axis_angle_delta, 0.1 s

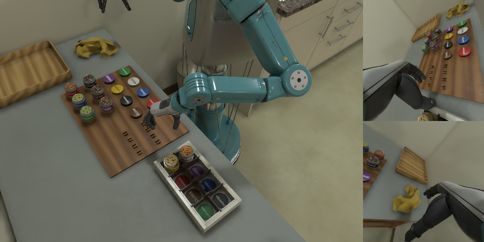R 429 -228 209, 0 0 -100, 100 0 0, 96, tips 15 -12 123, 21 106 124, 4 106 125. L 260 407 142, -1 1 -100, -96 27 1, 57, tips 15 -11 125, 21 -83 126, 4 -83 125. Base. Camera 266 938 841, -7 -61 -79, -99 12 0

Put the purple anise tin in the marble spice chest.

left position: 3.9 -3.6 0.5; rotation: -0.63 -0.75 -0.18 0.3; gripper: 5.7; thumb: 0.0 0.0 0.0; index: 0.0 0.0 0.0; middle: 0.0 0.0 0.0
base: 0.0 0.0 0.0
